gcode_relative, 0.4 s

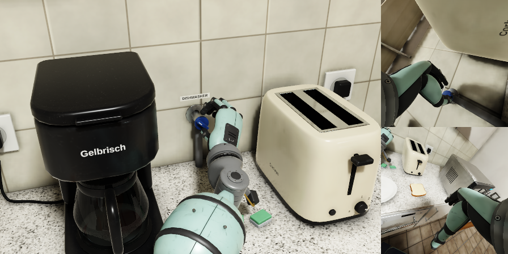R 379 56 1165, 0 0 -100, 100 0 0, 96, tips 15 -12 123, 21 106 124, 4 106 125, -13 107 122. L 756 634 1038, 54 80 -27, -64 18 -75, 28, tips 14 -23 125, 21 -67 125, 4 -66 125, -12 -58 119. Camera 74 291 1445, 76 44 -48, 49 -87 -2

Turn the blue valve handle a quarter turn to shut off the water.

T2 G91 G1 X-18.2 Y-19.3 Z9.5 A0.0 B0.0 C0.0 S55.2
T2 M100 (thumb) 0.4 15.9 0.9
T2 M100 (index) -0.3 -5.5 -1.0
T2 M100 (middle) 0.1 -7.4 -2.3
T2 M100 (ring) 0.2 -14.6 0.4
